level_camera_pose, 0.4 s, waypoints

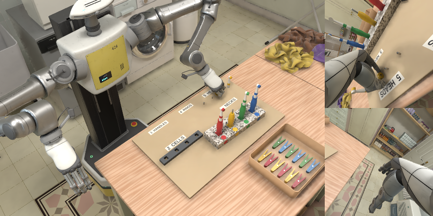R -322 827 491, 0 100 0, 57 0 -82, 104, tips 9 -10 133, 25 112 135, 7 113 135, -11 113 131. L 212 1047 1063, 30 90 30, -62 -5 78, 15, tips 15 -27 134, 16 -71 135, 7 -47 80, -11 -44 71. Base. Camera 1076, -4 73 68, 100 6 0
R420707373500600500557500418104t500500500i500500500m500500500r500500500 L553762516530590530438495578015t500500500i500500500m500500500r500500500 B500500500

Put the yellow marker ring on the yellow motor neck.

L553762516530591530438494578007t500493500i500505500
